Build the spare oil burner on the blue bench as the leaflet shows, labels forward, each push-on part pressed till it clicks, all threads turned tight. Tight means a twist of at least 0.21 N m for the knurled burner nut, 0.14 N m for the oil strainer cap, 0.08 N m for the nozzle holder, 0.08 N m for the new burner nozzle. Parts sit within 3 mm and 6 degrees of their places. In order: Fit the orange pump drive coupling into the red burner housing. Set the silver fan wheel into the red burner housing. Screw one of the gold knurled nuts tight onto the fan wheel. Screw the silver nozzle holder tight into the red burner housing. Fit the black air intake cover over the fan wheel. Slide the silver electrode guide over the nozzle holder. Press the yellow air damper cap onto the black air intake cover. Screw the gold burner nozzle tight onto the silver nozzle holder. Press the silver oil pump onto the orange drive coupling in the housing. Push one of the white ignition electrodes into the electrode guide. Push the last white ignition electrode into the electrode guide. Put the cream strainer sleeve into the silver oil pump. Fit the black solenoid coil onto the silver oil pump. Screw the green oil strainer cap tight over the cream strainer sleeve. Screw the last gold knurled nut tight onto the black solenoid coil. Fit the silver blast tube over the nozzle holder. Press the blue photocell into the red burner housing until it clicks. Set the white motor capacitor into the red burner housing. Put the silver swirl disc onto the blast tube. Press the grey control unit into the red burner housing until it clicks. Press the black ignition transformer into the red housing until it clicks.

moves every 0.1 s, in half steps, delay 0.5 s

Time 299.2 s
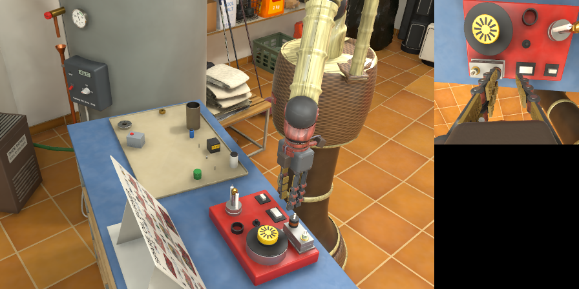C534 R554705490500600500445501583035e576563565

R447508562499460502500
R446508560502460501500
R447510558502460501500
R449514559502460501500
R448514560499460502500
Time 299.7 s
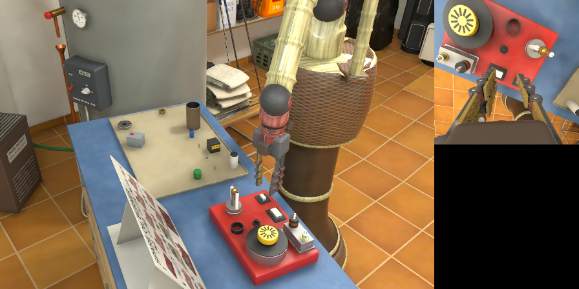C534 R540705504501600500419501559040e568558572

R446512560499460502500
R448512560499460502500
R449516559502460501500
R449518559502462501500
R448518556500462500500
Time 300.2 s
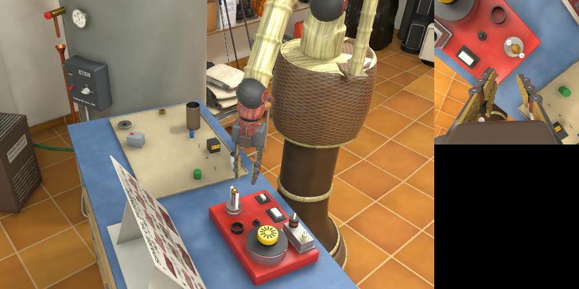C534 R526709519501600500404501527040e559558578

R449518559499460502500
R449518559499460502500
R449520559499460502500
R450522557501460503500
R451524558502460501500
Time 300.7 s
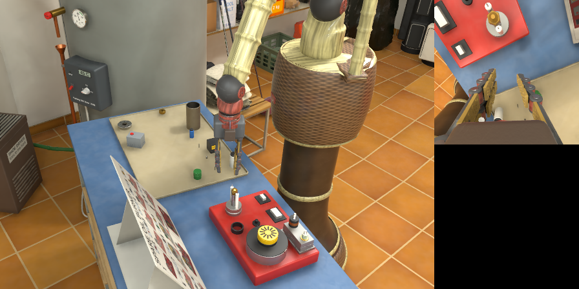C534 R512713533501600500400501492040e550559584

R452528556500464500500
R454530552499470502500
R468534539499482502500
R484530522501490503500
R496518509
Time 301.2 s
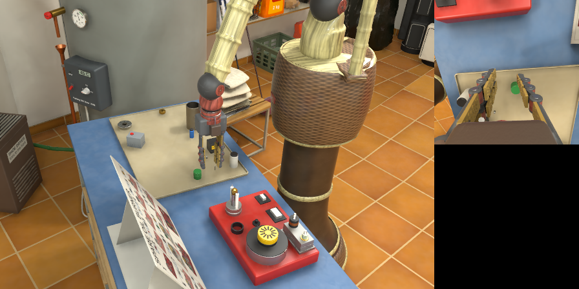C534 R498719548501600500409501458040e540563590

hold
hold
hold
R501510503
R502524501
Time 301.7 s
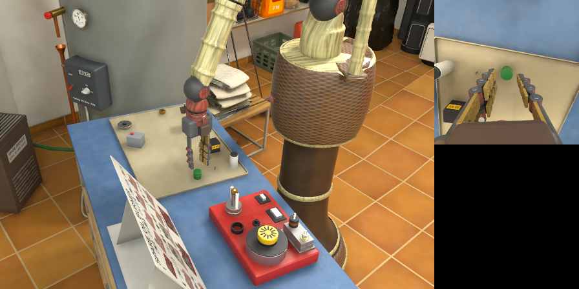C534 R488728558501600500421501439040e531569594

R504532502
R502530501
R503524503
R503518503
R501506503
